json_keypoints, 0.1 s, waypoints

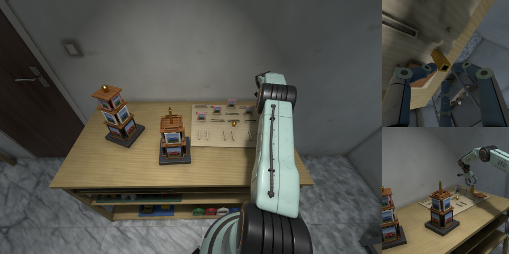R 356 -634 111, -26 -37 -89, -52 -72 45, 39, tips 0 -27 146, 24 13 146, -24 14 146. Base. Head -34 47. Camera 35 166 764, 56 -38 -74, -56 -83 0
{"arm": {"points": [387.9, -589.7, 217.6, 371.9, -613.1, 97.3, 341.0, -655.5, 124.1], "thumb": [0.0, -27.4, 146.2], "index": [23.8, 13.4, 146.4], "middle": [-23.9, 13.8, 146.3]}, "base": [0.0, 0.0, 0.000], "head": [-0.593, 0.826]}

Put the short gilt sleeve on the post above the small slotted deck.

{"arm": {"points": [383.4, -588.1, 193.7, 367.5, -611.3, 73.3, 336.3, -654.0, 100.3], "thumb": [0.0, -26.9, 146.2], "index": [24.1, 13.5, 146.5], "middle": [-24.2, 14.1, 146.4]}, "base": [-0.2, -0.4, 0.000], "head": [-0.583, 0.824]}
